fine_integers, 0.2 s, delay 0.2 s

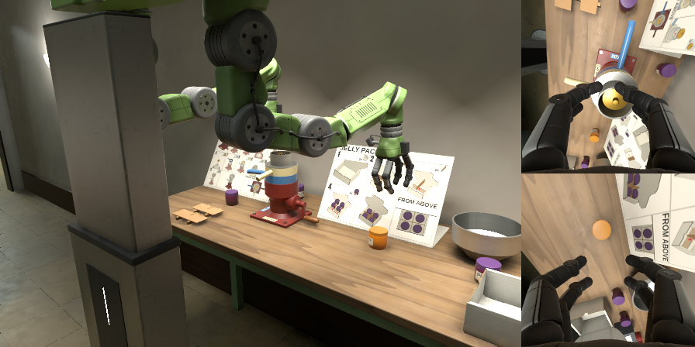R 556 -352 997, 8 -7 -99, 96 -28 10, 55, tips 19 -38 147, 18 33 147, -18 33 147, -18 -33 147. L 565 119 1079, -2 0 -100, 98 18 -2, 16, tips 18 16 147, 18 -16 147, -18 -48 147, -18 47 146. Base. Camera -495 -734 1344, 73 62 -27, 64 -77 -3
55637,-35221,99687,24284,18217,393,5544,1876,-3796,14671,1842,3349,14689,-1842,3292,14665,-1842,-3311,14677,56512,11864,107929,-19978,-24027,235,1646,1845,1649,14676,1842,-1596,14656,-1842,-4757,14686,-1842,4710,14646,0,0,0

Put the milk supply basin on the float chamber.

58259,-43005,96895,24742,14376,1401,3382,1876,-2845,14579,1842,2243,14590,-1842,2299,14564,-1842,-2222,14577,53341,18932,108012,-18536,-25350,2,1664,1845,1703,14642,1842,-1606,14652,-1842,-4788,14686,-1842,4806,14643,-4,14,-3
